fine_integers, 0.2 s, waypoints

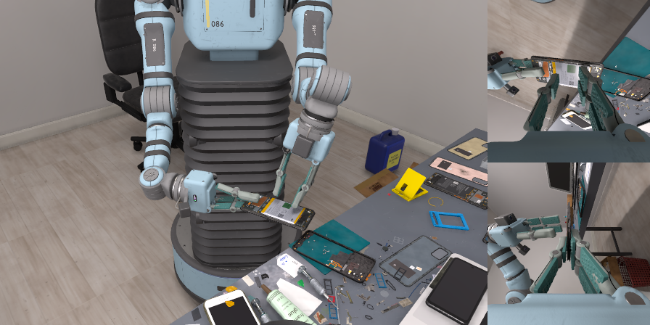R 491 31 40, 31 95 0, 0 0 -100, 5. L 519 107 83, 8 -27 -96, 46 86 -21, 34. Camera 1183 -4 568, -85 2 -53, 3 100 0
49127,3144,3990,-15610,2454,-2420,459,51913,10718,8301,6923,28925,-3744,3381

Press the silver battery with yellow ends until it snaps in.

49108,3183,4038,-15598,2456,-2441,0,50567,11973,8819,5286,27185,-7282,3252
